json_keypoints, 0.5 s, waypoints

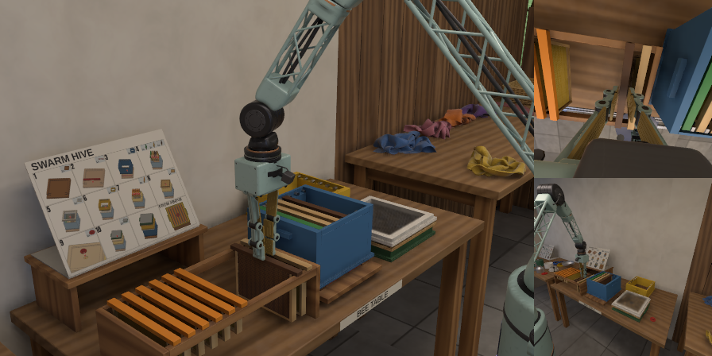R 676 247 188, 0 0 -100, 0 -100 0, 25. Base. Camera -290 1264 874, 64 -69 -34, -73 -68 -1
{"arm": {"points": [676.3, 246.7, 307.8, 675.7, 269.5, 187.9, 675.8, 224.3, 187.8]}, "base": [0.0, 0.0, 0.000]}

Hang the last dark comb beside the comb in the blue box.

{"arm": {"points": [675.7, 247.0, 291.3, 674.9, 257.0, 171.3, 674.9, 236.9, 171.3]}}
